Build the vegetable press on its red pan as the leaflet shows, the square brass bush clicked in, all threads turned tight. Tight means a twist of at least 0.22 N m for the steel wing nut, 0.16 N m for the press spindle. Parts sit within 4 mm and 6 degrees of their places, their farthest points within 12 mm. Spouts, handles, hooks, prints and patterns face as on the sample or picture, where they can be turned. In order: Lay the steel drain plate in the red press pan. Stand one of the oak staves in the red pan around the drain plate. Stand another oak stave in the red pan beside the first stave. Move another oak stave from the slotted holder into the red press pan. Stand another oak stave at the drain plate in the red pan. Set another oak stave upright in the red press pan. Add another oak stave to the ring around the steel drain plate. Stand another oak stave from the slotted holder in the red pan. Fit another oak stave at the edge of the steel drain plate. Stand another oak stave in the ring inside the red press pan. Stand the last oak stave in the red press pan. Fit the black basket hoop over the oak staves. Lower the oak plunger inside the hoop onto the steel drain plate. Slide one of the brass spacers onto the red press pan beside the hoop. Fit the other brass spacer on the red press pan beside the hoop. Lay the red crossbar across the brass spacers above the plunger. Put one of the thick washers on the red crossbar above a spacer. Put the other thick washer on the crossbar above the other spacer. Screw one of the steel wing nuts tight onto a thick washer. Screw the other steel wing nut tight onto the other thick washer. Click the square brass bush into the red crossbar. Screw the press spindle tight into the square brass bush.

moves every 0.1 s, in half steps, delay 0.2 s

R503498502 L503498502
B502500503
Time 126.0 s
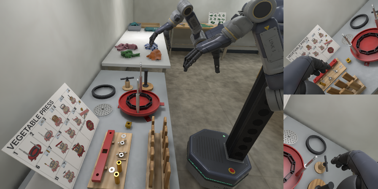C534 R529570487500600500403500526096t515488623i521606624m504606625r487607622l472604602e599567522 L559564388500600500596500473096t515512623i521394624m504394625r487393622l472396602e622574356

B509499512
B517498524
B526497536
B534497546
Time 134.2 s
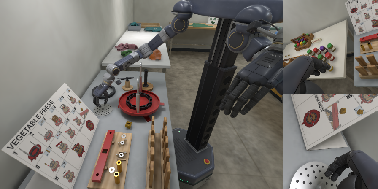C534 R436659452500600500425500434026t515526625i523568625m506568625r490540566l479539560e508592525 L567564333500600500589500545096t515512623i521394624m504394625r487393622l472396602e635574351

R500518500t500507500i500495500m500495500
Ri500495500
R502502501t500506500i500495500m500495500
Rt500505500i500495500m500495500
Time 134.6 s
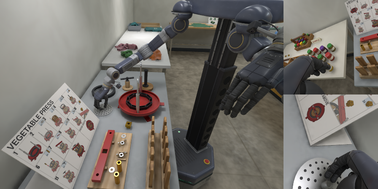C534 R436663452500600500425500434017t515531625i523564625m506564625r490540566l479539560e508592523 L567564333500600500589500545096t515512623i521394624m504394625r487393622l472396602e635574351

Rt500506500i500495500m500495500
R502502501t500501499i500494500m500498500
Rt501506498i500497499m500498499
Rt501512496i499496498m500496498r500500497l500500498
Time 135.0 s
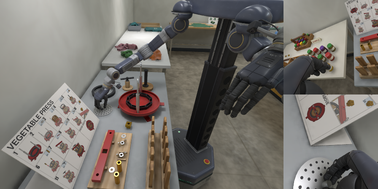C534 R436664452500600500425500434010t515535625i524560626m506560626r490540566l479539560e508592523 L567564333500600500589500545096t515512623i521394624m504394625r487393622l472396602e635574351

R501502503t502517494i499495497m500494497l501500497
Rr500500497
R502500501i499492497m500494497r500500497l501501497
Rr500500497
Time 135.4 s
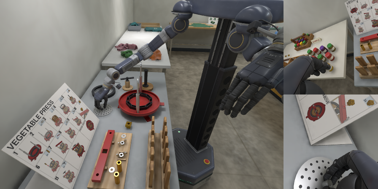C534 R436664452500600500425500434007t515537624i524560625m506559625r490540563l479539557e508593523 L567564333500600500589500545096t515512623i521394624m504394625r487393622l472396602e635574351

R502498501m500493497l500500498
R503486502r500500497l500500498
R503472502500502500500
R506458506500508500500
R511444509500512500500r500501498l500501498
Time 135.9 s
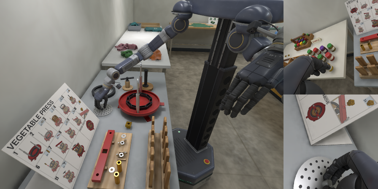C534 R436663452500600500425500434007t515537624i525560625m506559625r490540560l479540554e508593524 L567564333500600500589500545096t515512623i521394624m504394625r487393622l472396602e635574351

R519426510499518502500e509496530
R527410513499522502500
R532402516500526500500r499501499l500501499
R538400515501528498500
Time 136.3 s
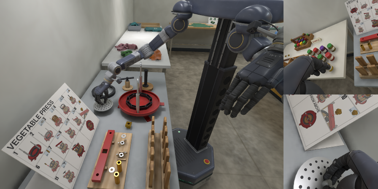C534 R438652453500600500419500441007t515537624i525560625m506559625r490541557l478541552e510592529 L567564333500600500589500545096t515512623i521394624m504394625r487393622l472396602e635574351

R547402512501530498500e502496511
R557406511500530500500t502513496r500502499e500496507
R570416510500532500500e500502500
R582432506501534498500e499506490
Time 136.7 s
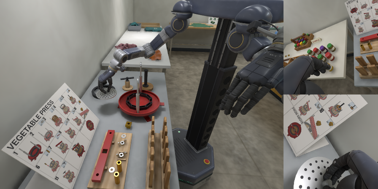C534 R446631456500600500409500459007t515537624i525560625m506559625r490542557l478542551e512592533 L567564333500600500589500545096t515512623i521394624m504394625r487393622l472396602e635574351

R594458502501536498500e507516478
R603484501501538498500e518526473
R603512501501536498500e528534473
R595534501501534498500e536538474
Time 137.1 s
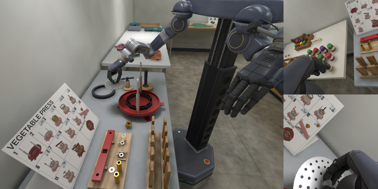C534 R463616457499600500401499483007t515537624i525560625m506559625r490543556l478542551e514594532 L567564333500600500589500545096t515512623i521394624m504394625r487393622l472396602e635574351

R583550502501532498500e544538476
R570556503501528498500e547536483
R560556504501524498500e545530489
R550554504501522498500e542524491
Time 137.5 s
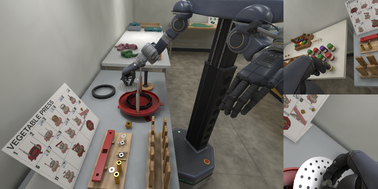C534 R483622457499600500400499510007t515537624i525560625m506559625r490543556l478542551e522602527 L567564333500600500589500545096t515512623i521394624m504394625r487393622l472396602e635574351

R540550505500518500500e537518495
R531544504500514500500
R523538505500512500500
R517534504501508498500
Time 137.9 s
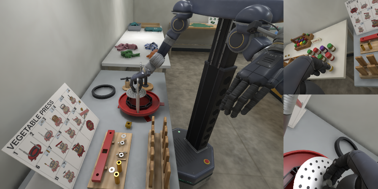C534 R494634458499600500403499526007t515537624i525560625m506559625r490543556l478542551e532608525 L567564333500600500589500545096t515512623i521394624m504394625r487393622l472396602e635574351

R508526503
R503518502
hold
hold
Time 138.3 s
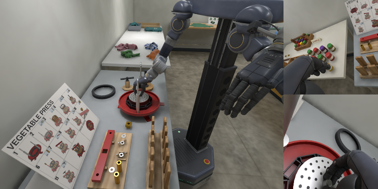C534 R498642458500600501405500532007t515537624i525560625m506559625r490543556l478542551e535609525 L567564333500600500589500545096t515512623i521394624m504394625r487393622l472396602e635574351

R501498503
hold
Ri497491497
hold
R502500504
R505502503
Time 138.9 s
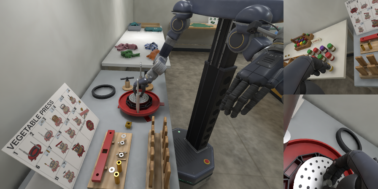C534 R498643458500600501405500532007t515537624i525560625m506559625r490543556l478542551e536609525 L567564333500600500589500545096t515512623i521394624m504394625r487393622l472396602e635574351

R505504503
R502510504
R502514504
R501516503
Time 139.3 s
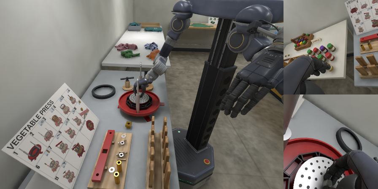C534 R498644458500600501405500532007t515537624i524560625m506559625r490543556l478542551e536609525 L567564333500600500589500545096t515512623i521394624m504394625r487393622l472396602e635574351

R502516501
R502518501
R501518503
R501518503
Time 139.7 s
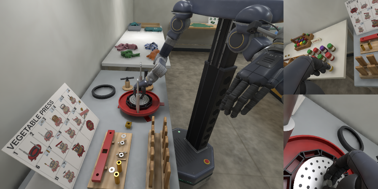C534 R498647458500600501405500532007t515537624i524560625m506559625r490543556l478542551e536609526 L567564333500600500589500545096t515512623i521394624m504394625r487393622l472396602e635574351

R501514503
hold
hold
hold
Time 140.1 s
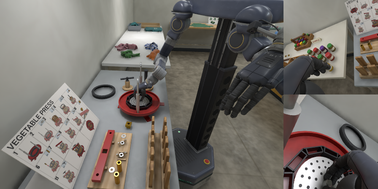C534 R498652458500600501405500532007t515537624i524560625m506559625r490543556l478542551e537609527 L567564333500600500589500545096t515512623i521394624m504394625r487393622l472396602e635574351

hold
Li501500500r500508501l500501501
Li502500500m501500500r500538496l502520507
Lm502500500r502563471l505552499
Li502500500r502555450l507563472
Lr502529451l505543452
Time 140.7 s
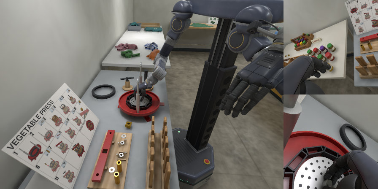C534 R498652458500600501405500532007t515537624i524560625m506559625r490543556l478542551e537609527 L567564333500600500589500545096t515512623i522395624m504394625r487417621l473407607e635574351

Lr501506472
Ll500500481
Lr501499497
Rt500507498i499495499m500497499 L496506507t500492501i500511501m500508500r500499498l501500498
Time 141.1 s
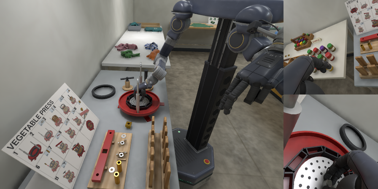C534 R498652458500600501405500532007t515537624i524560625m506559625r490543556l478542551e537609527 L567564333500600500589500545096t515512623i524395624m506394625r490460569l478461563e635574351

Rt499500500i500499500m500499500 L486522517500502500500t500488501i500515501m500512500e512506508
R501496503t500498500i500502500m500502500 L473542530500506500500t500488501i500514500m500512500e525506517
Rt500497500i500503500m500503500 L462560542500508500500t500488500i500511500m500512500e520518520
R502496501t500497500i500504500m500504500 L455574550500510500500t500487500i500512500m500512500
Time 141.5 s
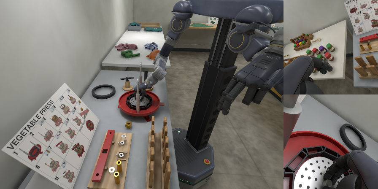C534 R498652458500600501405500532008t515536625i524560626m506559625r490543556l478542551e537609527 L565566334500600500590500545088t515505624i524405626m506401625r490460567l479461560e636575352

R502496501t500492500i500508500m500508500r500499502l500499501 L450580554499510502500t500487500i500513500m500512500
R501490503t500492500i500505500m500506500r500500504l501498505 L448580554499510502500t500488500i500512500m500512500
R501478503r500499504l500499503 L449580555500510500500t500489500i500512500m500512500
R498468503500498500500r500497504l501499505 L451580556500512500500t500490500i500511500m500512500e476554540
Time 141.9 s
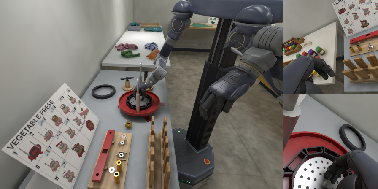C534 R498651458500600501405500532018t515532625i524565626m506564625r490543556l478542551e537609527 L556582344500600500592500538058t515490624i524420625m506415625r490460566l479461560e637582357

R496468507500494500500r500497504l500499504 L451580559499512502500t500491500i500505500m500511500e476554544
R487462513500488500500r500500503 L452578562499512502500t500492500i500504500m500505500e479548543
R481450518500482500500r500501503l501499502 L454576563500514500500t500497500m501504500e480542542
R475438524500474500500r500500502l501500501 L460570567500516500500t500496500e485536541
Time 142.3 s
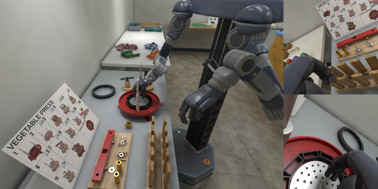C534 R497644459500600501404500529027t515526625i524568626m506568625r490540562l478539558e534608528 L543602357500600500596500529030t515477624i524433625m506431625r490460566l479461560e631596368

R467428531500468500500r500500502 L470558574499520502500t501492498i499505499m500506498r500500499l500500499
R464420536500466500500l500500501 L480544573499524502500t500498500i500500499m500501500
R464420541500464500500r500500501e475454560 L486534565500526500500i500499500e494520532
R463422545500464500500e482448567 L490530556500522500500e492518526
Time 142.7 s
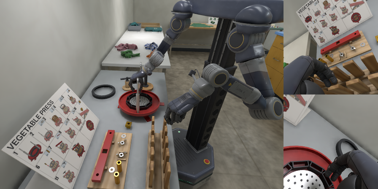C534 R492632464500600501401500512027t515526625i524568626m506568625r490541565l479539559e530603535 L536615370500600500598500518022t515472624i524435625m507434625r490460566l479461560e629601374

R463424552498464499500e495448569 L488528547502520501500r500500501e497510515
R464426558498464499500e510450569 L490526537500516500500
R465430563500466500500e520448568 L493520529500512500500
R469432566500466500500 L495516523500510500500
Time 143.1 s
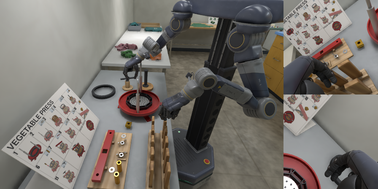C534 R483615473500600501401500485027t515526625i524568626m506568625r490541566l479539560e526593549 L532622383500600500600500501023t515472624i524434625m507434625r490460566l479461559e628605379

R472434568500468500500 L497510515500508500500
R476440566498470499500 L499506509
R482444560498472499500
R486448553500476500500
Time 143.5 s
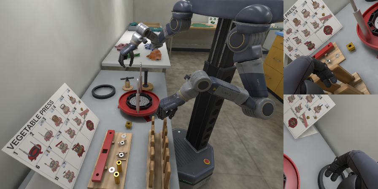C534 R476600488500600501408500460027t515526625i524568626m506568625r490541566l479539560e531582562 L531626388500600500600500493023t515472624i524434625m507434625r490460566l479461559e627605380

R488452547500478500500
R491456542500480500500
R493462536500484500500e505474515
R495468530500488500500e501476513
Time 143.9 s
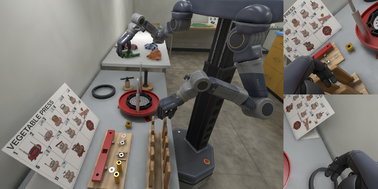C534 R472589500500600500417500444027t515526625i524568626m506568625r490541566l479539560e536575568 L530626388501600500600499492023t515472624i524434625m507434625r490460566l479461559e627605380

R496474524500490500500
R500480519500492500500
R500486512500494500500
R500492507
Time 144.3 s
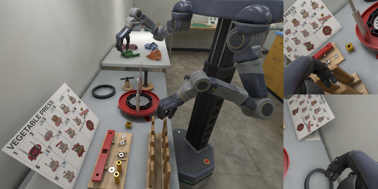C534 R470581507500600500424500436027t515526625i524568626m506568625r490541566l479539560e536570571 L530626388500600500600500492023t515472624i524434625m507434625r490460566l479461559e627605380

hold
hold
hold
hold
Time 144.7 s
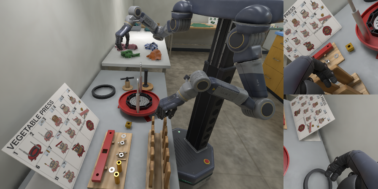C534 R470580508500600500425500434027t515526625i524568626m506568625r490541566l479539560e536569572 L530626388501600500600499492023t515472624i524434625m507434625r490460566l479461559e627605380

hold
R504500498 L504500501
hold
R504498498
L503498499
hold
L503502499
L503516499
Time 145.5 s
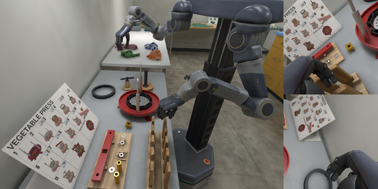C534 R470580508500600500425500434027t515526625i524568626m506568625r490541566l479539560e536569571 L531626388500600500600500493023t515472624i524434625m507434625r490460566l479461559e628605380

L503532499
L503538499
L503534499501502503500t500495500i500504500m500504500
L503522499i500505500m500505500
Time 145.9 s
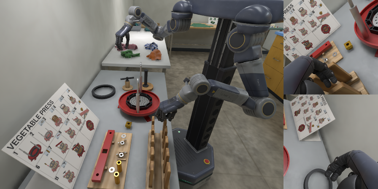C534 R470580508500600500425500434027t515526625i524568626m506568625r490541566l479539560e536569571 L531632388501600500600499492023t515472624i524434625m507434625r490460566l479461559e630605381

Lt500495500i500505500m500505500
L500502500t500495500i500505500m500506500
Lt500496500i500505500m500505500
L503502499t500495500i500505500m500506500
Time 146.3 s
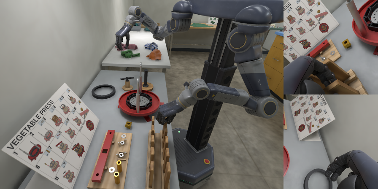C534 R470580508500600500425500434027t515526625i524568626m506568625r490541566l479539560e536569571 L531635388499600500600501492013t515467624i524439625m507439625r490460566l479461559e632605382

Lt500498499i500501499m500502499
Lt501490497i499503499m499504498r500500498l500500499
L503496499t502482493i498506497m499507496r500500497l501500497
L502480501t502479492i498509497m499509495
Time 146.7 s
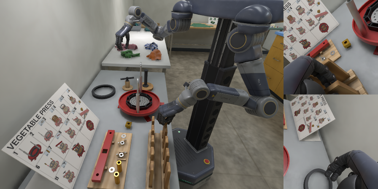C534 R470580508500600500425500434027t515526625i524568626m506568625r490541566l479539560e536569571 L531635388499600500600501492009t515466625i524442625m507442626r490460566l479461559e632605382

L502464501i498510496m499510495r500500497
L505456503r500500497l501499497
L512454508
L528468523500502500500r500500497
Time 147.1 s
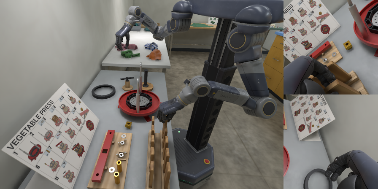C534 R470580508500600500425500434027t515526625i524568626m506568625r490541566l479539560e536569571 L531630388499600500600501492007t515464624i523442625m506443625r490460563l479461556e630605382

L546486540500506500500r500500497l500500498e537484498
L560502554500508500500e564468494
L571516566500508500500e579454492
L573522575501508498500r500499498l500499498e577448493
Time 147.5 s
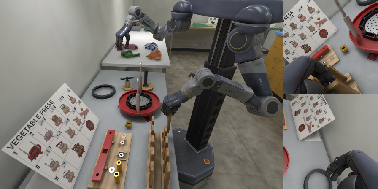C534 R470580508500600500425500434027t515526625i524568626m506568625r490541566l479539560e536569571 L538625395499600500599501489007t515464624i523442625m505443625r490460559l479460553e633604381

L571524578501508498500e567450494
L565524583501508498500e550458497
L558522591501508498500t501481493r500499499l500499499e532476502
L540512596503508499500
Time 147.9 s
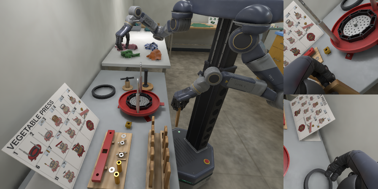C534 R470580508500600500425500434027t515526625i524568626m506568625r490541566l479539560e536569571 L553630410500600499599500483007t515464624i523442625m505443625r490459557l479459551e650593380

L519502594502508501500
L488484588r499499499
L458468578
L437458564
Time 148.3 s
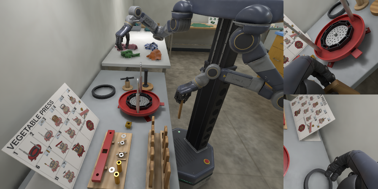C534 R470580508500600500425500434027t515526625i524568626m506568625r490541566l479539560e536569571 L559632431499600500598501478007t515464624i523442625m505443625r490459556l478458551e651593382

L424452550
L418448541501502498500
L415448538500504500500
L416448533500506500500
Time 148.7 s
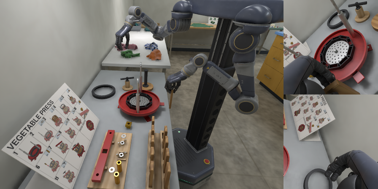C534 R470580508500600500425500434027t515526625i524568626m506568625r490541566l479539560e536569571 L544622444500600500598500478007t515464624i523442625m505443625r490458556l478458551e628611398

L414448529502508501500
L412448528502510501500
L413450531501514503500
L413452531501520503500
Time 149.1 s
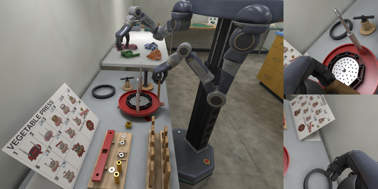C534 R470580508500600500425500434027t515526625i524568626m506568625r490541566l479539560e536569571 L525612451500600500596500473007t515464624i523442625m505443625r490458556l478458551e601615416

L416456533502526501500e409460548
L426464533502532501500
L441474535501536503500
L456484531501536503500
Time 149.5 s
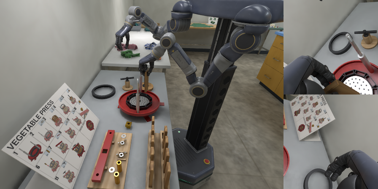C534 R470580508500600500425500434027t515526625i524568626m506568625r490541566l479539560e536569571 L506602458501600500590499457007t515464624i523442625m505443625r490458556l478458551e579609428

L467492528501536503500
L475498527502536501500
L480502527502536501500
L483508525502536501500
